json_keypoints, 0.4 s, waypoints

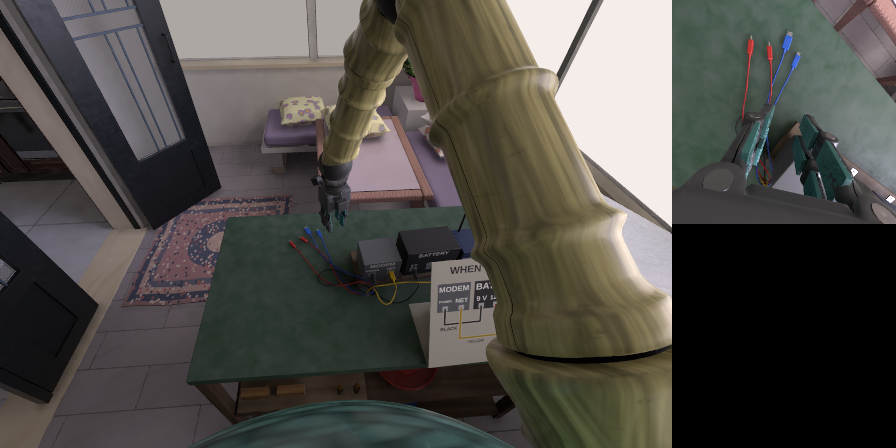R 801 -153 180, 12 0 -99, 31 -95 4, 36. Base. Head -12 45. Camera 130 -17 851, 69 -15 -71, -21 -98 0
{"arm": {"points": [786.9, -153.4, 299.1, 792.8, -126.6, 179.0, 809.9, -180.0, 181.0]}, "base": [0.0, 0.0, 0.000], "head": [-0.211, 0.786]}

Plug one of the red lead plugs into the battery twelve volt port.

{"arm": {"points": [858.1, -82.7, 250.0, 847.4, -56.3, 129.3, 880.9, -108.7, 130.9]}}
